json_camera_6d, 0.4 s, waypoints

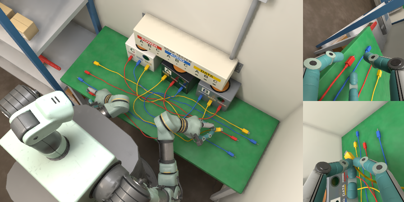R 255 122 1245, 85 16 50, -52 34 78, 2, tips 0 -9 145, 8 2 146, -9 2 146. L -294 -32 1457, -66 -19 72, -50 -60 -62, 44, tips 0 30 147, 26 -15 147, -26 -15 147. Base. Camera 1372, -3 -38 -93
{"right": {"position": [0.255, 0.122, 1.245], "rotation": [0.049, 0.926, -0.374, -0.524, 0.343, 0.780], "gripper": 0.002, "thumb": [0.000, -0.009, 0.145], "index": [0.008, 0.002, 0.146], "middle": [-0.009, 0.002, 0.146]}, "left": {"position": [-0.294, -0.032, 1.457], "rotation": [-0.553, 0.778, -0.299, -0.504, -0.598, -0.623], "gripper": 0.044, "thumb": [0.000, 0.030, 0.147], "index": [0.026, -0.015, 0.147], "middle": [-0.026, -0.015, 0.147]}, "base": [0.000, 0.000, 0.000]}

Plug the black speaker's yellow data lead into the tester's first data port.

{"right": {"position": [0.214, 0.047, 1.245], "rotation": [0.401, 0.847, -0.350, -0.481, 0.520, 0.706], "gripper": 0.000, "thumb": [0.000, -0.007, 0.144], "index": [0.000, 0.000, 0.143], "middle": [-0.002, 0.001, 0.143]}, "left": {"position": [-0.293, -0.032, 1.458], "rotation": [-0.556, 0.776, -0.299, -0.503, -0.600, -0.622], "gripper": 0.044, "thumb": [0.000, 0.030, 0.146], "index": [0.026, -0.015, 0.147], "middle": [-0.026, -0.015, 0.147]}, "base": [0.000, 0.000, 0.001]}
